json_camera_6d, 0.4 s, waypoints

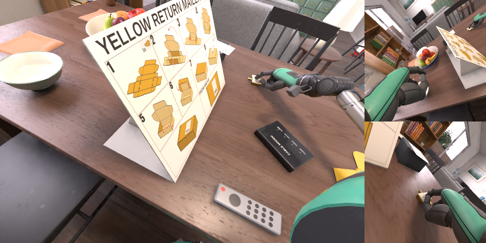R 320 -120 633, -19 33 93, -27 -92 27, 0, tips 32 78 95, 24 107 122, 6 40 64, -10 38 59, -22 37 55. L -246 -90 96, -12 52 85, -24 81 -53, 0, tips 33 -78 95, 29 -110 122, 5 -40 64, -10 -38 58, -22 -38 54. Base. Head -26 33. Camera 1115, 15 -63 -77
{"right": {"position": [0.320, -0.120, 0.633], "rotation": [-0.945, 0.199, -0.261, -0.270, -0.923, 0.275], "gripper": 0.000, "thumb": [0.032, 0.078, 0.095], "index": [0.024, 0.107, 0.122], "middle": [0.006, 0.040, 0.064], "ring": [-0.010, 0.038, 0.059], "little": [-0.022, 0.037, 0.055]}, "left": {"position": [-0.246, -0.090, 0.096], "rotation": [0.962, 0.271, -0.029, -0.244, 0.811, -0.531], "gripper": 0.000, "thumb": [0.033, -0.078, 0.095], "index": [0.029, -0.110, 0.122], "middle": [0.005, -0.040, 0.064], "ring": [-0.010, -0.038, 0.058], "little": [-0.022, -0.038, 0.054]}, "base": [0.000, 0.000, 0.000], "head": [-0.455, 0.577]}

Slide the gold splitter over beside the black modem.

{"right": {"position": [0.295, -0.075, 0.601], "rotation": [-0.868, 0.324, -0.376, -0.445, -0.845, 0.298], "gripper": 0.000, "thumb": [0.032, 0.078, 0.094], "index": [0.028, 0.087, 0.126], "middle": [0.006, 0.040, 0.064], "ring": [-0.010, 0.038, 0.059], "little": [-0.021, 0.037, 0.055]}, "left": {"position": [-0.246, -0.091, 0.098], "rotation": [0.962, 0.271, -0.029, -0.244, 0.811, -0.532], "gripper": 0.000, "thumb": [0.033, -0.078, 0.095], "index": [0.029, -0.109, 0.122], "middle": [0.005, -0.040, 0.064], "ring": [-0.010, -0.038, 0.059], "little": [-0.022, -0.038, 0.054]}, "base": [0.000, 0.000, 0.000], "head": [-0.455, 0.577]}
